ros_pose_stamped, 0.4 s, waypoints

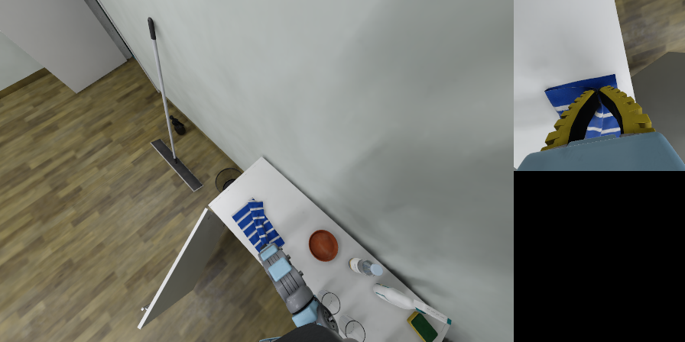R 200 -52 849, 0 0 -100, -28 96 0, 2. Base. Head -25 69. Camera 271 -23 1845, 33 -15 -93, -42 -91 0
pose: {position: {x: 0.2004, y: -0.0519, z: 0.8493}, orientation: {x: 0.139, y: -0.990, z: 0.001, w: 0.002}}
gripper: {position: 0.0023}
base: {forward: 0.0000, left: 0.0000, turn_left: 0.000}
head: {pan: -0.433, tilt: 1.200}

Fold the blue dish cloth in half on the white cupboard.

pose: {position: {x: 0.1904, y: -0.0605, z: 0.8388}, orientation: {x: 0.139, y: -0.990, z: 0.001, w: 0.002}}
gripper: {position: 0.0063}
base: {forward: 0.0001, left: -0.0001, turn_left: 0.000}
